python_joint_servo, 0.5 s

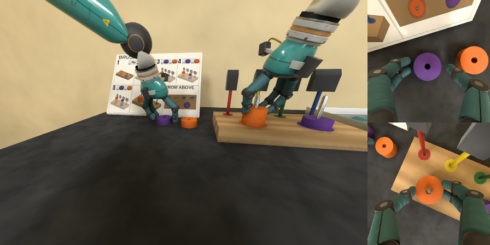R joints 88 77 -59 127 71 -75 145, 504 -188 85, 41 14 -90, 32 -95 0, 48, tips 0 -32 145, 12 33 146, -12 33 146. L joints 126 49 -114 93 -93 41 -43, 617 71 24, 38 -18 -91, -46 -89 -2, 72, tips 0 45 145, 12 -44 146, -12 -45 146. Torso joints 408. Base. Head 0 20. Camera 192 0 157, 94 0 -34, 0 -100 0
right.servo_j([1.541, 1.353, -1.024, 2.213, 1.242, -1.302, 2.522])
right.gripper.move(0.048)
right.move_thumb(0.000, -0.032, 0.145)
right.move_index(0.012, 0.033, 0.146)
right.move_middle(-0.012, 0.033, 0.146)
left.servo_j([2.199, 0.849, -1.990, 1.621, -1.621, 0.708, -0.744])
left.gripper.move(0.072)
left.move_thumb(0.000, 0.045, 0.145)
left.move_index(0.012, -0.044, 0.146)
left.move_middle(-0.012, -0.045, 0.146)
torso.move(0.408)
base.move(0.000, 0.000, 0.000)
head.move(0.001, 0.350)

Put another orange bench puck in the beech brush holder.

right.servo_j([1.536, 1.351, -1.026, 2.213, 1.236, -1.299, 2.523])
right.gripper.move(0.049)
right.move_thumb(0.000, -0.034, 0.145)
right.move_index(0.012, 0.035, 0.146)
right.move_middle(-0.012, 0.035, 0.146)
left.servo_j([2.199, 0.849, -1.990, 1.620, -1.620, 0.708, -0.745])
left.gripper.move(0.062)
left.move_thumb(0.000, 0.040, 0.145)
left.move_index(0.012, -0.039, 0.146)
left.move_middle(-0.012, -0.040, 0.146)
